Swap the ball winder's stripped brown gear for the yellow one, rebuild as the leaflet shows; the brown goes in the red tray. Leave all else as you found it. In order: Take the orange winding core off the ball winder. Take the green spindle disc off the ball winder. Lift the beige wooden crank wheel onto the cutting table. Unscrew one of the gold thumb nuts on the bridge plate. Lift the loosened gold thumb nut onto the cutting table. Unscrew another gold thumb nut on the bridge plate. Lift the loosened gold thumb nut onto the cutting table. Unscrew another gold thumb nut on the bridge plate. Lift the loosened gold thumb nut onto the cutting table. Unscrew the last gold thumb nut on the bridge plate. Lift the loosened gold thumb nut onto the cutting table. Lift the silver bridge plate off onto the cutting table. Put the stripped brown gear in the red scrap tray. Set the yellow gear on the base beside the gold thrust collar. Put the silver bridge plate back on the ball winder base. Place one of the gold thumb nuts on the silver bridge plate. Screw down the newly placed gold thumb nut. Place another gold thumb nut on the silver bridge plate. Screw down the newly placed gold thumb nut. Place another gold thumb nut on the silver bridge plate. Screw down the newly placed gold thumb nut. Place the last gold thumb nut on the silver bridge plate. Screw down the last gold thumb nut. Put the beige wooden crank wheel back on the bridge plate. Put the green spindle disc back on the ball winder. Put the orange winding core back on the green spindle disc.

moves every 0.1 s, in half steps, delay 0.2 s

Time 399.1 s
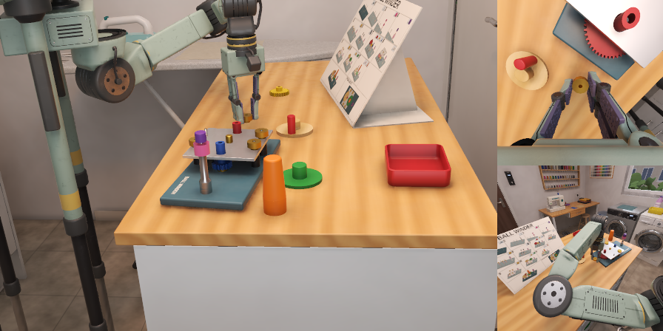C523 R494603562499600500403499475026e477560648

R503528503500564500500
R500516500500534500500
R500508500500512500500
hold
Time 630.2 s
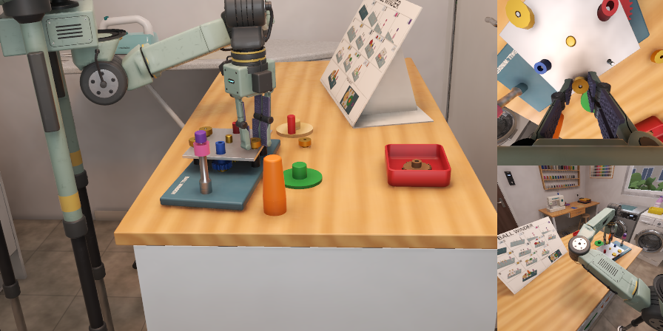C523 R497598511500600500585500553026e495559599

hold
R503500500500500500510
R503500500500500500507
hold
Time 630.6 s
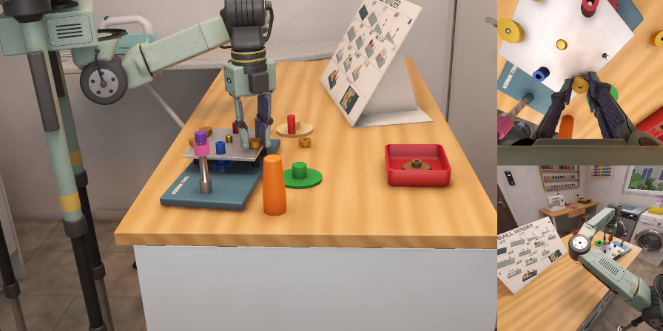C523 R497598511500600500590500543026e495558599

hold
R498500499500472500500
R498500499500426500500
R499500502501392498500
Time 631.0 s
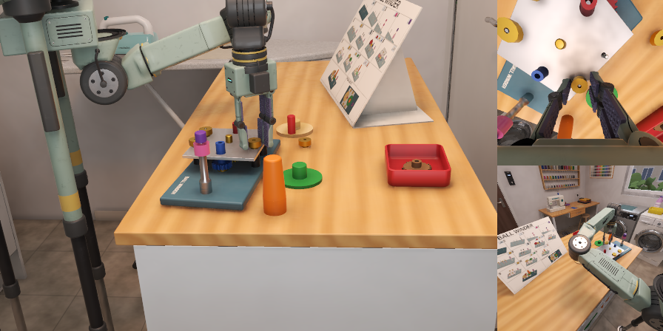C523 R498598511500600500590500545033e495558599

R500500503501380498500
R500500500498380499500
R500500500498380499500e493486505
R500498500500378500500
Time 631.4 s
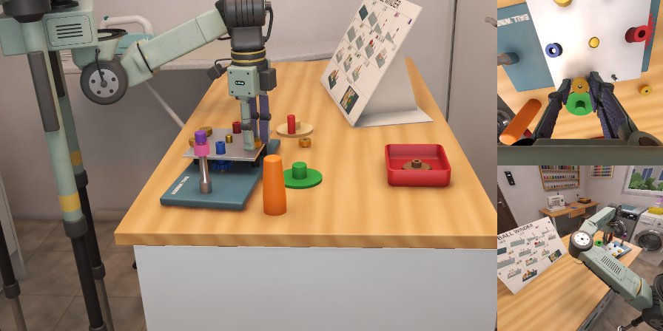C523 R498598511500600501532499595033e493552600

R501500498500380500500e500500500
R500500500500382500500e500500500
R500502500500382500500e502506501
R500500500498380499500e499498502
